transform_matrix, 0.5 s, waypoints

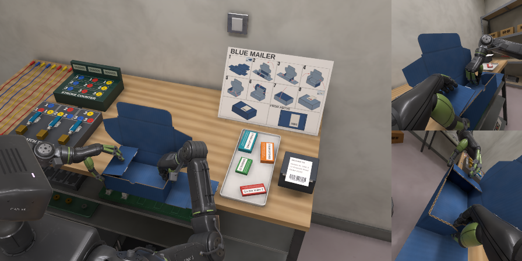R 525 -107 867, 6 1 -100, 21 98 2, 0, tips 14 41 124, 21 54 125, 4 54 125, -12 53 122, -26 52 109. L 462 81 934, 7 -61 -79, -78 46 -42, 78, tips 15 0 124, 21 -94 126, 4 -92 125, -12 -92 121, -28 -91 108. Base. Camera -247 -487 1868, 70 25 -67, 31 -95 -3
right matrix: -0.976 0.208 0.065 0.525 0.209 0.978 0.009 -0.107 -0.061 0.022 -0.998 0.867; gripper: 0.000; thumb: 0.014 0.041 0.124; index: 0.021 0.054 0.125; middle: 0.004 0.054 0.125; ring: -0.012 0.053 0.122; little: -0.026 0.052 0.109
left matrix: -0.616 -0.784 0.069 0.462 -0.649 0.457 -0.608 0.081 0.446 -0.419 -0.791 0.934; gripper: 0.078; thumb: 0.015 0.000 0.124; index: 0.021 -0.094 0.126; middle: 0.004 -0.092 0.125; ring: -0.012 -0.092 0.121; little: -0.028 -0.091 0.108
base: 0.000 0.000 0.000

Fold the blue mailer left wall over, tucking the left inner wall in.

right matrix: -0.977 0.210 0.032 0.522 0.210 0.978 -0.003 -0.109 -0.032 0.003 -0.999 0.844; thumb: 0.017 0.047 0.122; index: 0.021 0.051 0.124; middle: 0.004 0.053 0.124; ring: -0.013 0.051 0.121; little: -0.027 0.051 0.109
left matrix: -0.767 -0.640 0.041 0.446 -0.547 0.620 -0.562 0.093 0.334 -0.454 -0.826 0.927; gripper: 0.079; index: 0.021 -0.093 0.126; middle: 0.004 -0.094 0.125; ring: -0.012 -0.094 0.121; little: -0.028 -0.096 0.106
